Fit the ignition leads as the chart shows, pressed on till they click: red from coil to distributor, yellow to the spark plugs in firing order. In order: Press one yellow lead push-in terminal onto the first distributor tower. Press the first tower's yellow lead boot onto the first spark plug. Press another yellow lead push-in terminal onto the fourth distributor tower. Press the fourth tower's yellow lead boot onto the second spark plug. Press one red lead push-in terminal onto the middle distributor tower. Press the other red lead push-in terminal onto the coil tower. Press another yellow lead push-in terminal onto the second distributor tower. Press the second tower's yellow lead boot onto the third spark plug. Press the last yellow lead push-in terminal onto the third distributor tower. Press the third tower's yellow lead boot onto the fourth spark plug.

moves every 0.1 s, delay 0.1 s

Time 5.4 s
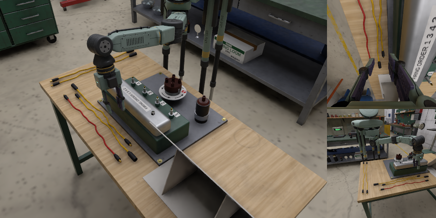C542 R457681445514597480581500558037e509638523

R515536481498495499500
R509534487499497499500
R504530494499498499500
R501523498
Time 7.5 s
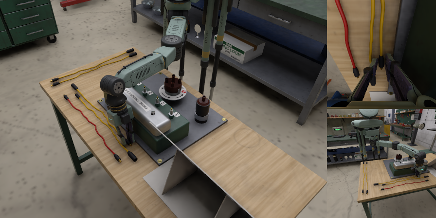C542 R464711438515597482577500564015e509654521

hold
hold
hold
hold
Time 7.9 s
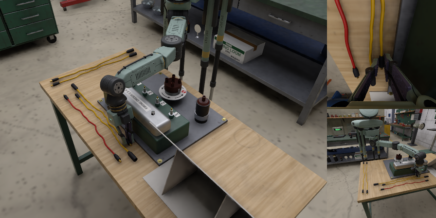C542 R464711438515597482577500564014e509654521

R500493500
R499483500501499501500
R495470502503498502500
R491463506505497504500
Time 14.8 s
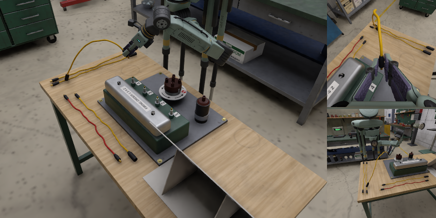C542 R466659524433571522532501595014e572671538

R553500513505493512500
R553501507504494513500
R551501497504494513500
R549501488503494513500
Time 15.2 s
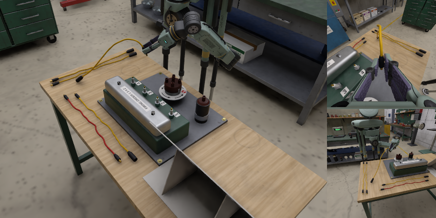C542 R487659527419556518522501597014e585690556

R550502478503493513500e508530533
R549503472502493513500e505525528
R549503470502493513500
R548503470502493513500
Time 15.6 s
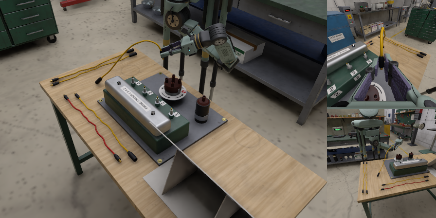C542 R507660517409540511513501599014e587701568

R544505472501493512500
R538508475501493511500
R527515481501495508500
R516521487500497506500
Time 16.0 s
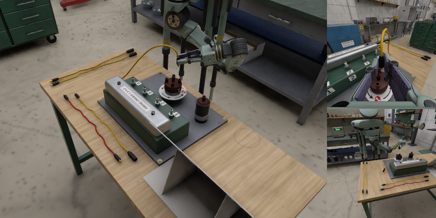C542 R523663507403525504504500600014e585708573

R506525493500498503500
R499525497e493514510
R497519500
R498513500
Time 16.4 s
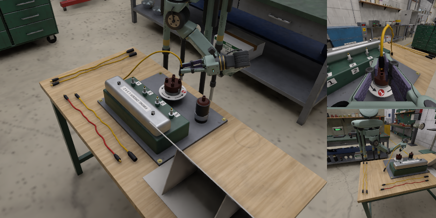C542 R524673505402522502502500600014e582714576

R499507500
hold
hold
hold
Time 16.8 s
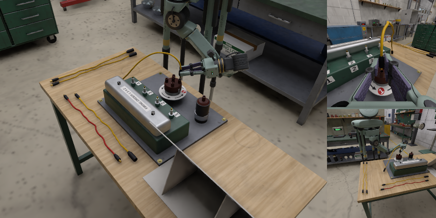C542 R524675505403522502502500600014e581715577

R500502500499500501500
R499505500
R499508500
R499509500
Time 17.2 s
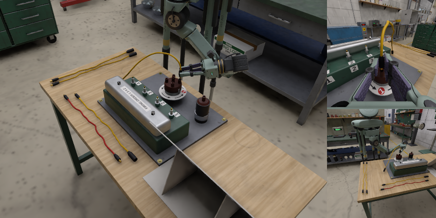C542 R523676505402522502502501600014e580716578

R500512500
R500515500500501499500
R500517500500500498500
R500517499500500496500
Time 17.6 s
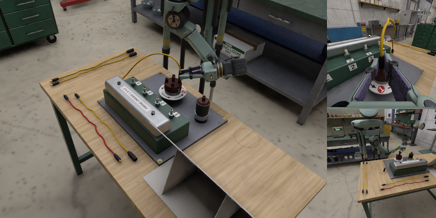C542 R523680506402521502502502600014e578719579

R500514499
R500513499
R500506499501501498500
R500499499501501499500
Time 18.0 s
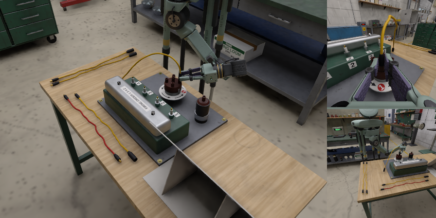C542 R523682506402521502502502600014e578719579

hold
R500498500500500500500
hold
hold
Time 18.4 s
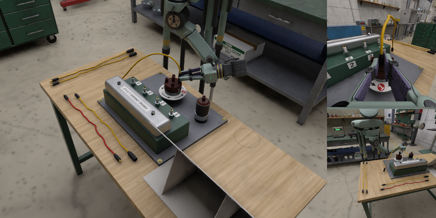C542 R523682506402522503503501600014e578719579

hold
hold
R500499499500499501510
R500500499500499501509
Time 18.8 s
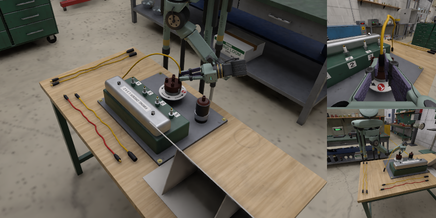C542 R523681506402522502503502600016e578719579

hold
hold
hold
hold
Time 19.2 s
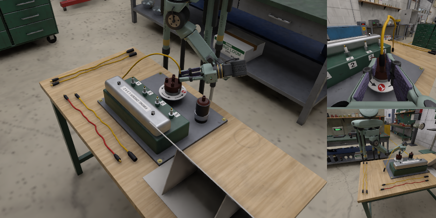C542 R523681505402521502502501600023e578719579

hold
hold
R507497500
R515493501500500500513
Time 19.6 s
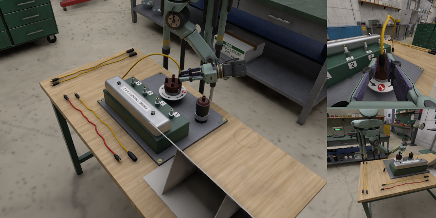C542 R524681505402521502502501600023e578719579

R521488504500501499500
R521484509500501497500e516484502
R517484520500503494500e517485506
R512486531499504491500e518486511
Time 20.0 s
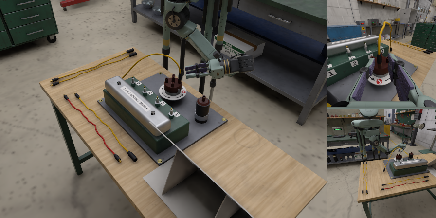C542 R532675510403525504504501600036e584713580

R503492543499506488500e521485520
R496497550498507486500e526480528
R492501554497509484500e530472533
R490504555497510482500e530467533
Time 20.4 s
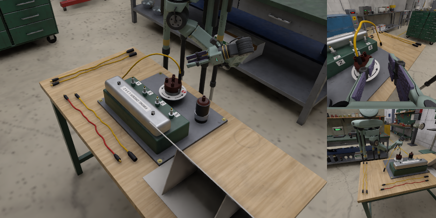C542 R532673529411544511514503599036e594705591

R490505555496511481500e528462532
R489505554496511482500e520469525
R489505554496511482500e511480514
R488505551496512482500e505488501
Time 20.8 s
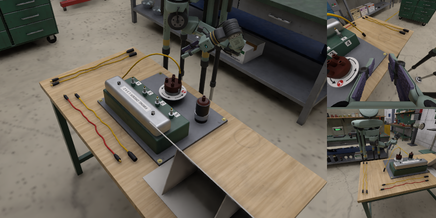C542 R527675552428566519528503596036e602693601

R486504540496515485500e508477494
R483502529496518487500e514459490
R480501514497522491500e512448476
R477499502497525494500e506446462
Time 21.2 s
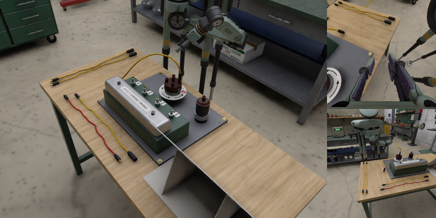C542 R520677564448580530551501586036e607679597

R476498493497527496500e495459446
R475498491497528497500e485473437
R475499490497528497500e479476438
R475498490496527498500e477469446
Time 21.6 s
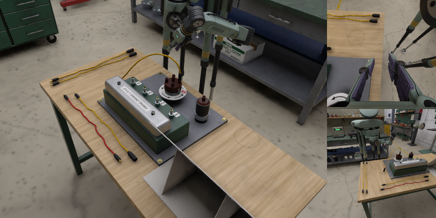C542 R510676561467584544580500560036e602665573

R475498490496527498500e473470448
R475498490496527499500e469470453
R475498489495527499500e467467458
R476499489495527499500e466465464
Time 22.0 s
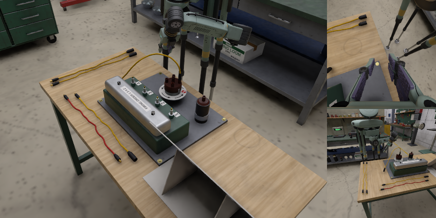C542 R500675557488587547597500524036e589651553

R475498489495527500500e464463469
R475498489495527501500e465463475
R475498489495527501500e461468476
R476498489495527501500e462471480
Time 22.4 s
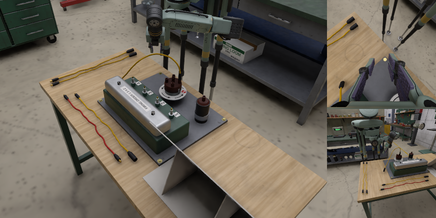C542 R490674552506590543599500484036e573636541

R475498489495527502500e461481480
R475498489495527502500e461490480
R475498489495527502500e463486485
R475498488496527503500e464484489
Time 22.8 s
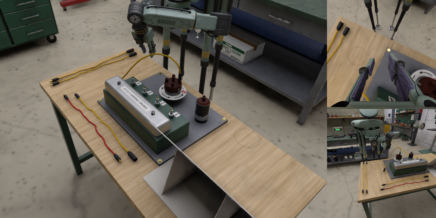C542 R479673547519593532585500448036e557630533

R474498488496528503500e465490489
R474498488496527504500e467500488
R474498489496528504500e470493493
R475498489497527504500e474489497
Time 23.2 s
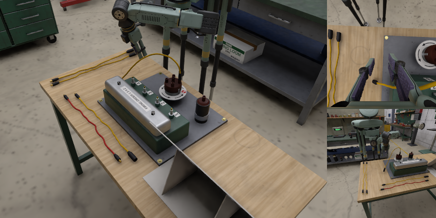C542 R469673542525595518558501419036e543626529

R474498489497527504500e474494496
R473498488498528505500e475504493
R474498489499528505500e478502495
R474498489499528505500e481493500
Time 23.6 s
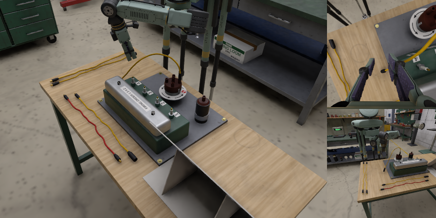C542 R458672538524597506522501402036e533626527

R474498489499527505500e483494500
R474499489499527505500e483503497
R477503490500525505500e486509495
R481508491500521504500
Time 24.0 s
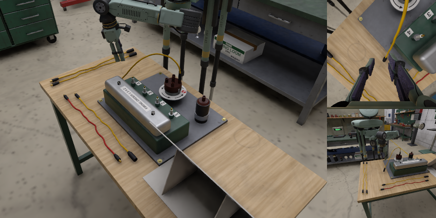C542 R448672533518598498484501401036e525626526

R488514493500515503500
R493520495500510502500
R498521497500505501500
R501519498e506501500
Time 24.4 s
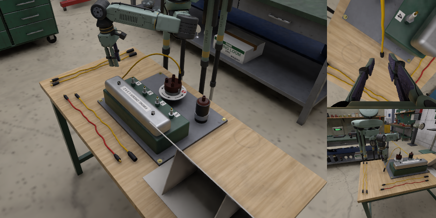C542 R444679531515599496468501405036e524631524

R502511499e506495502
hold
hold
R500500500
R500502500500500501496
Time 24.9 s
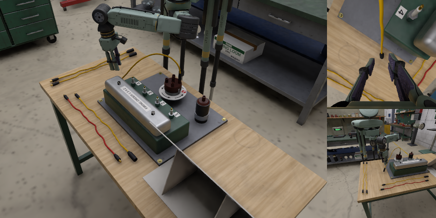C542 R444681531514599496468500405036e525630524

R500508500
R500515500500499502500
R501524500501499502500
R501529499501499503500e507514497
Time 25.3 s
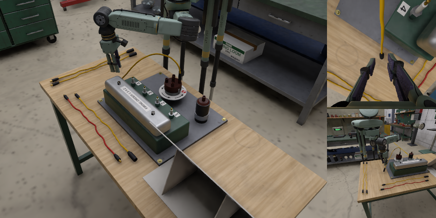C542 R445687531512599496469500405032e527634523

R501531499501499503500
R501531499501499503500
R501528501501499502500
R501525500500499502500
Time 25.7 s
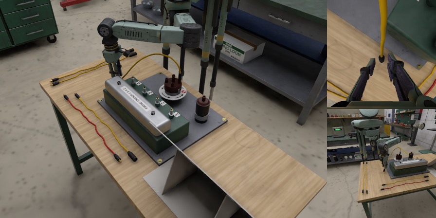C542 R445700531509600498470500404032e529641522

R501520500
R502514500
R501507500
R500502499
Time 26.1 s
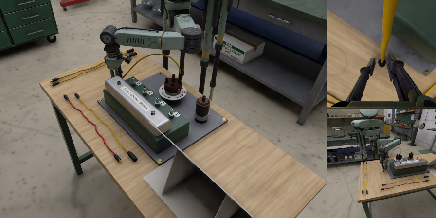C542 R446706531508600498471500404032e531644521

hold
R500500500500500500468
hold
hold
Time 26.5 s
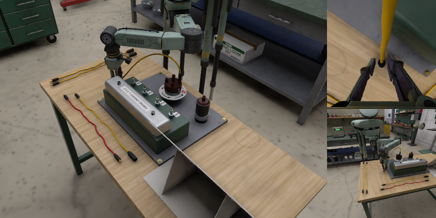C542 R445706530508600497471500404026e531645521

hold
hold
hold
hold
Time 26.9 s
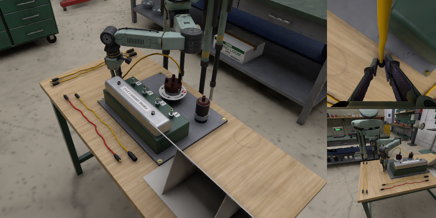C542 R445706530508600497471500404018e531645521

hold
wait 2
R500492500e501493501
R502483501e502488502
R508473503500501499500e505482504
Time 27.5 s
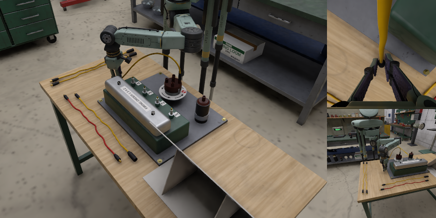C542 R446703531508600497471500404018e531642522

R515468505499502497500
R524464508499503495500
R532463510499504495500
R537464508499505494500
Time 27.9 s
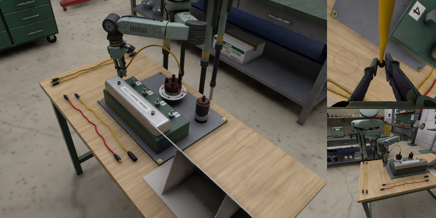C542 R455689534512599495467499406018e537634525

R538468502498505493500e524479512
R538473492498505492500
R538478481498505493500e526479516
R536485468498505493500e526477518
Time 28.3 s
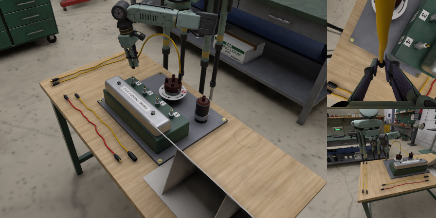C542 R470677531520597491460500408018e548626530

R536489460497505493500e524484516
R535491456497505493500e521495511
R535491455497506494500e519500509
R535490454496506494500e517499509
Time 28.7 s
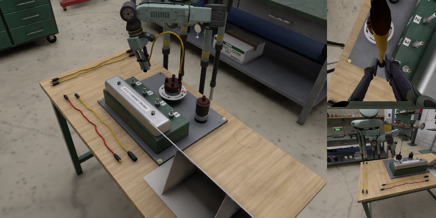C542 R485673514528595486453501412018e557622535

R535490454496505494500e515499508
R534491455496505494500e512498508
R535491454496506494500e512498508
R534491455495506494500e510498507
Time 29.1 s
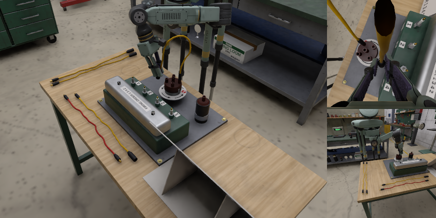C542 R499669495535592480447501415018e562622539

R533490455495505494500e508498506
R529490454495505494500e503497503
R523488455495506494500e497496500
R512484453495506494500e489495496
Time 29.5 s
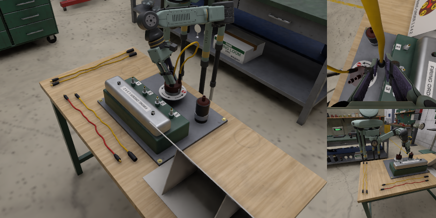C542 R512664477540587472441502419018e564621540

R501482453495506495500
R490483456495506495500
R485488461495505495500
R486497468495504496500
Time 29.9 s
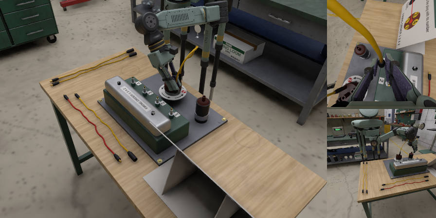C542 R510658459544583465435502424018e554620535

R491509476497503498500
R496519485498502499500
R499523493
R499520498
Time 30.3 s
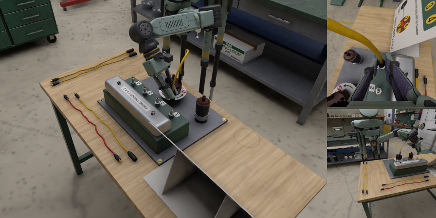C542 R508664452545580461433502425018e550624532

R500514499
hold
hold
hold
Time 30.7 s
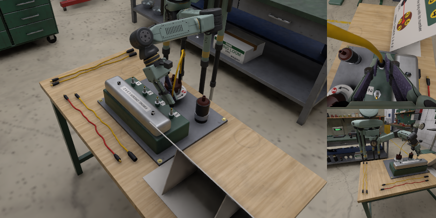C542 R508667452545580461433501425018e551626532

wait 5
R500503500
R500506500
R501510500
R501512500
